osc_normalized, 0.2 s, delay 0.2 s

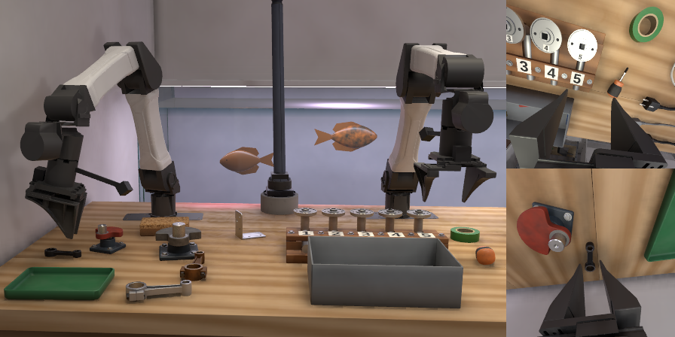R 372 -445 54, 0 -23 -97, 100 1 0, 31. L 399 297 128, 0 -1 -100, 4 100 -1, 75. Camera 1541 -118 387, -98 3 -17, 3 100 0

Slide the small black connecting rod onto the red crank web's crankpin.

[-0.004, -0.025, -0.018, -0.004, -0.002, -0.082, 0.18, 0.000, 0.000, 0.000, 0.000, 0.000, 0.000, -1.00]
